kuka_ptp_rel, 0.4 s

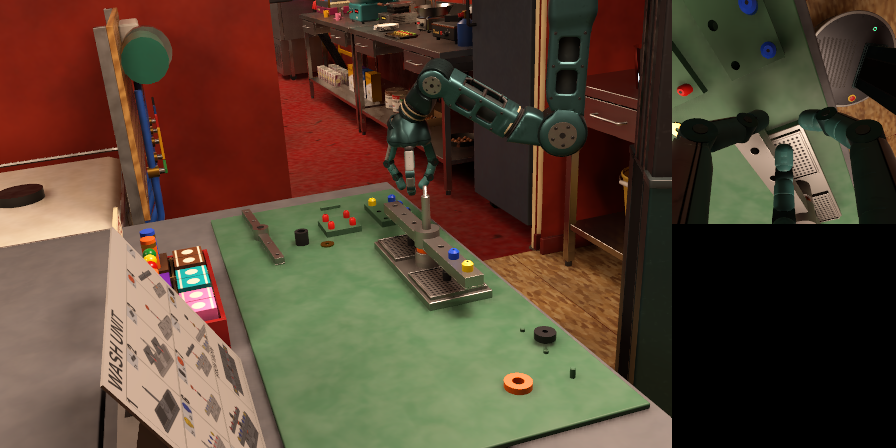R joints 2 -6 128 -14 -85 -161, 383 -36 997, -1 1 -100, -91 42 1, 33, tips 0 -25 152, 21 12 152, -21 12 152. Torso joints 829. Base. Camera 184 1394 1487, 24 -90 -37, -97 -22 -9

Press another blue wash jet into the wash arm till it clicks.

PTP_REL {A1 8.74, A2 2.57, A3 -11.51, A4 -0.56, A5 8.82, A6 2.59}
GRIP(32.9)
